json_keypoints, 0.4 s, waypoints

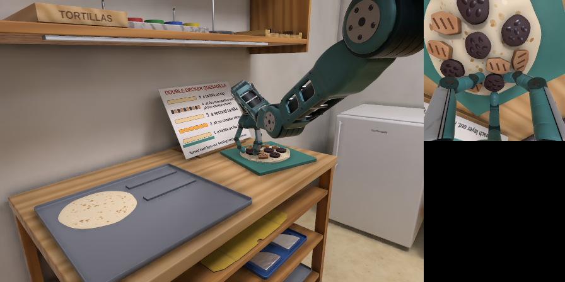R 526 -359 39, 0 0 -100, 0 100 0, 41, tips 0 -29 152, 24 14 152, -25 15 152. Base. Camera 13 546 384, 59 -76 -28, -79 -61 -3
{"arm": {"points": [525.8, -358.6, 158.9, 526.2, -389.5, 39.0, 526.2, -328.4, 38.9], "thumb": [0.0, -29.4, 151.9], "index": [24.3, 14.0, 151.8], "middle": [-25.2, 14.5, 151.9]}, "base": [0.0, 0.0, 0.000]}

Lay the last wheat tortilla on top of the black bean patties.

{"arm": {"points": [527.4, -355.7, 175.4, 527.9, -388.6, 55.4, 527.7, -323.5, 55.3], "thumb": [0.0, -30.5, 151.9], "index": [26.9, 15.4, 151.8], "middle": [-26.9, 15.4, 151.9]}, "base": [0.1, 0.0, 0.000]}
